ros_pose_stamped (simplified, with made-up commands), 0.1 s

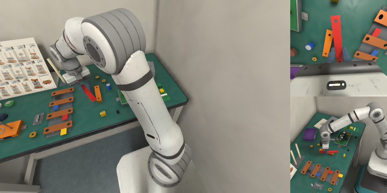R 523 284 87, 0 0 -100, -40 92 0, 23. Camera -4 124 555, 60 -22 -77, -34 -94 0
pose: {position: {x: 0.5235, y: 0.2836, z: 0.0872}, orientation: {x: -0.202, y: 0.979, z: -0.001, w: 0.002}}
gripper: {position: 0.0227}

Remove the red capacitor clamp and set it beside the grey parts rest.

pose: {position: {x: 0.5295, y: 0.3092, z: 0.0467}, orientation: {x: -0.140, y: 0.990, z: 0.002, w: 0.003}}
gripper: {position: 0.0000}
